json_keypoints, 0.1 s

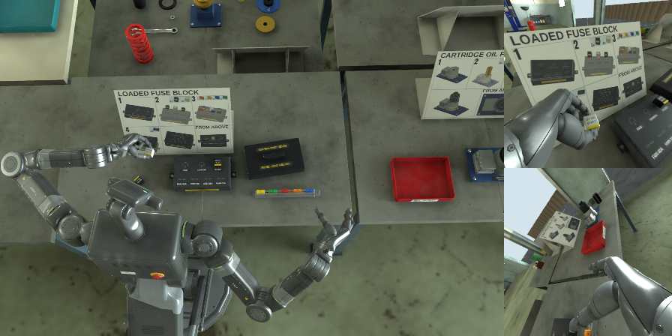R 174 -648 187, 95 20 -24, 12 -95 -30, 96, tips 15 -12 123, 21 106 124, 4 106 125, -13 107 122, -28 104 102. L 384 39 122, -6 -57 -82, -99 11 0, 12, tips 15 -27 124, 15 -63 125, 6 -45 63, -10 -42 56, -22 -42 51. Base. Camera -257 -425 1783, 34 4 -94, 7 -100 -2
{"right": {"points": [59.9, -671.9, 215.5, 167.0, -593.3, 204.3, 181.2, -703.2, 169.8], "thumb": [15.0, -12.0, 123.1], "index": [21.1, 105.7, 124.2], "middle": [3.9, 106.3, 125.3], "ring": [-12.5, 106.7, 121.6], "little": [-28.2, 104.4, 102.2]}, "left": {"points": [392.2, 107.6, 220.3, 368.6, 41.3, 121.8, 400.4, 37.7, 121.7], "thumb": [14.8, -26.9, 124.0], "index": [15.4, -63.1, 125.4], "middle": [6.4, -44.8, 62.6], "ring": [-10.4, -41.9, 55.8], "little": [-21.9, -41.7, 50.8]}, "base": [0.0, 0.0, 0.000]}

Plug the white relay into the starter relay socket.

{"right": {"points": [60.2, -672.4, 215.2, 167.2, -593.7, 204.1, 181.5, -703.6, 169.6], "ring": [-12.6, 106.7, 121.6]}, "left": {"points": [383.0, 52.5, 219.0, 370.1, -15.5, 120.4, 390.1, -16.3, 120.4], "thumb": [19.2, -60.8, 109.7], "index": [22.2, -28.0, 107.4], "middle": [6.4, -44.9, 62.6], "ring": [-10.7, -42.2, 55.7], "little": [-21.5, -41.7, 50.7]}}
